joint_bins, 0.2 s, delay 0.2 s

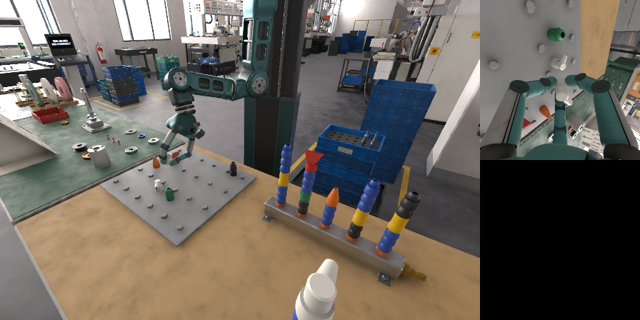R joints 36 -4 109 20 -107 14, 401 -156 87, 58 -21 -79, 46 -72 52, 18, tips 0 -15 151, 16 9 152, -16 9 151. Torso joints 842. Base. Camera 815 308 438, -76 -38 -52, -45 89 -1

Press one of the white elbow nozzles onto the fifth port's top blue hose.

102 120 147 96 121 92 6 128 128 128 128 128 128 128 128 128 128 128 128 128
